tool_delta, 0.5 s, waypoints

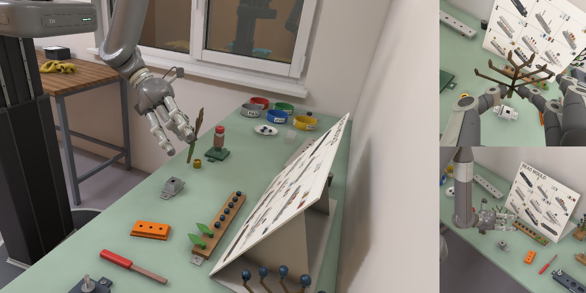R -53 331 685, 70 64 -32, -17 -29 -94, 21, tips 0 -24 175, 30 94 177, 0 21 177, -30 95 176. Camera 494, 4 46 89, 100 -9 0

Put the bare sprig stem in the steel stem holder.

R437515494486509538485t500509497i500500500m500485495r500500500
